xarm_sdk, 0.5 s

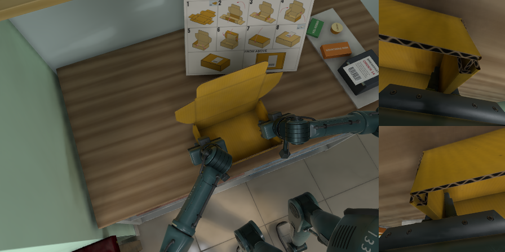R 492 -31 843, 48 -4 -87, 9 100 0, 14. L 518 208 843, 49 -3 -87, 9 100 1, 14. Base. Camera 297 363 1793, 30 -15 -94, -44 -90 0
right.set_servo_cartesian([491.5, -31.4, 842.8, 179.8, 29.1, 174.6])
right.set_gripper_position(109)
left.set_servo_cartesian([517.8, 207.8, 842.9, 179.1, 29.3, 174.3])
left.set_gripper_position(110)
base.move(0.0, 0.0, 0.0)

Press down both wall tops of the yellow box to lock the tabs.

right.set_servo_cartesian([495.1, -28.8, 836.1, 178.7, 27.7, 174.1])
right.set_gripper_position(121)
left.set_servo_cartesian([521.7, 208.8, 835.3, 179.3, 28.2, 174.4])
left.set_gripper_position(122)
base.move(-0.1, 0.0, 0.0)
